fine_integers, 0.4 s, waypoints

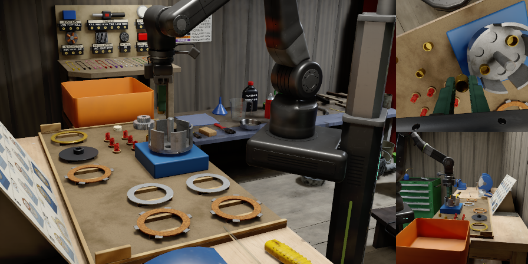R 341 345 1035, 0 0 -100, -57 82 0, 18. Base. Camera -251 1359 1357, 41 -86 -32, -90 -43 2
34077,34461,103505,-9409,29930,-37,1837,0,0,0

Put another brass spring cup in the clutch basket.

31144,41371,104705,-12969,28646,56,887,-1,-4,-1
